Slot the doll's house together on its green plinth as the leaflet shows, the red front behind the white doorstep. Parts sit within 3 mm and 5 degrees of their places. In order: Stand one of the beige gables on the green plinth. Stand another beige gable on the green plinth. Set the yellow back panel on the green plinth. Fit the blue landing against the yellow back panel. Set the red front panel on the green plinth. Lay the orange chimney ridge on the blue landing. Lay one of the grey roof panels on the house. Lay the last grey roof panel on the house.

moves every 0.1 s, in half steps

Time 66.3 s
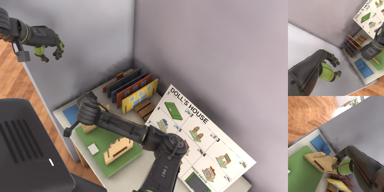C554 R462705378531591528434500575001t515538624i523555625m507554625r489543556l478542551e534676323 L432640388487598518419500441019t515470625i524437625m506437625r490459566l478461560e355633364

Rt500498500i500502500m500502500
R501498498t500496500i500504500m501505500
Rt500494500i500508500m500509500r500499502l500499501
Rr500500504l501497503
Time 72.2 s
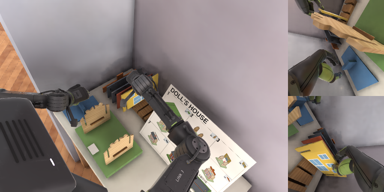C554 R511708414540586531437501578001t515539624i524555625m506556624r490541558l478541552e549667318 L440722402470587540420500440027t515474625i524433625m506432625r490459566l478461560e359667362

Rr500501498l500501498
hold
R499486483499488502500 L503510497
R498466460499468502500r500502499 L511530499501502498500e510510503
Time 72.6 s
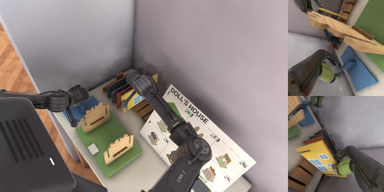C554 R510706412537587533432501573001t515539624i524555625m506556624r490542556l478542551e551667317 L441724402470587540420500440027t515474625i524433625m506432625r490459566l478461560e359668362

R498452445501456504500 L513548498e514518502
R497450443501452504500 L509556497
R497450443501450504500 L501550496t500493500i500505500m500504500
R494450444499450504500 L499530498501500498500
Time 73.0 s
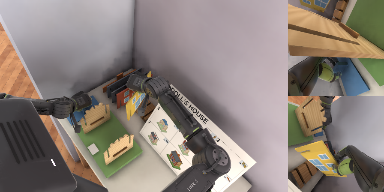C554 R509696400520587544410498544001t515539624i524555625m506556624r490543556l478542551e561662308 L442735402471587540420501440021t515471625i524435625m506434625r490459566l478461560e362673361

R494450444498450506500 L501514498t500493500i500505500m500504500
R495450442498450506500 L501508498t500495500i500505500m500505500
R495452440499450504500 Lt500495500i500505500
R494454438501450504500 Lt499495500i500505500m500505500
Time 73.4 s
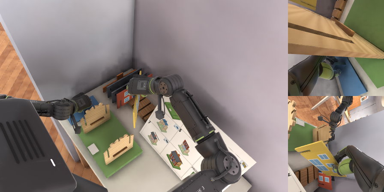C554 R507686388500588548400495508001t515539624i524555625m506556624r490543556l478542551e566659303 L443737402471587540420501440010t515465625i524440626m506439625r490459566l478461560e362674361

R491460434498450506500e510490488 Lt500500499i500501499m500505500
R486466431499450504500e507492492 Lt500500499i500500499m500505500
R476466436499450504500e499496502 Lt500492498i499504499m500501499r500500499l500500499
R463468445498450506500e487498521 Lt501485496i499506499m500502498r500500497l501500497
